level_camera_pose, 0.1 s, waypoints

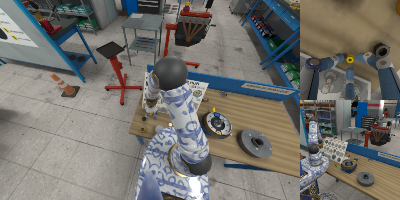R 10 751 329, 0 100 0, -97 0 25, 30, tips 0 -23 146, 20 11 147, -20 11 146. Base. Head 14 59. Camera 1598, 0 85 52, 100 0 0
R502688332500600500403500525030t500500500i500500500m500500500 B500500500 E500500

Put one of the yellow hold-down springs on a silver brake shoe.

R502690332500600501403500525031m501499500
